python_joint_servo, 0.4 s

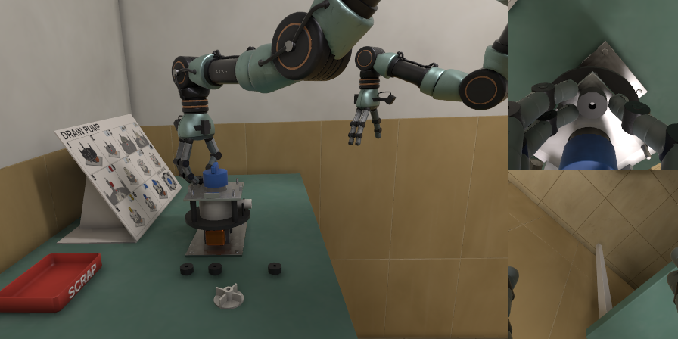R joints 16 8 95 9 -111 -89, 494 -285 175, 0 0 -100, 0 100 0, 126, tips 0 -75 146, 12 74 147, -12 74 147. L joints 41 2 50 1 -92 88, 623 260 143, -1 1 -100, -2 -100 -1, 26, tips 0 22 145, 12 -21 147, -12 -20 146. Torso joints 870. Base. Camera -32 699 349, 71 -66 -24, -69 -72 -3
right.servo_j([0.281, 0.147, 1.665, 0.152, -1.943, -1.556])
right.gripper.move(0.126)
right.move_thumb(0.000, -0.075, 0.146)
right.move_index(0.012, 0.074, 0.147)
right.move_middle(-0.012, 0.074, 0.147)
left.servo_j([0.723, 0.038, 0.877, 0.020, -1.603, 1.530])
left.gripper.move(0.026)
left.move_thumb(0.000, 0.022, 0.145)
left.move_index(0.012, -0.021, 0.147)
left.move_middle(-0.012, -0.020, 0.146)
torso.move(0.870)
base.move(0.000, 0.000, 0.000)

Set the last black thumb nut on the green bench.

right.servo_j([0.281, 0.146, 1.664, 0.151, -1.943, -1.556])
left.servo_j([0.718, 0.041, 0.884, 0.023, -1.604, 1.528])
left.gripper.move(0.020)
left.move_thumb(0.000, 0.019, 0.145)
left.move_index(0.012, -0.017, 0.147)
left.move_middle(-0.012, -0.017, 0.146)
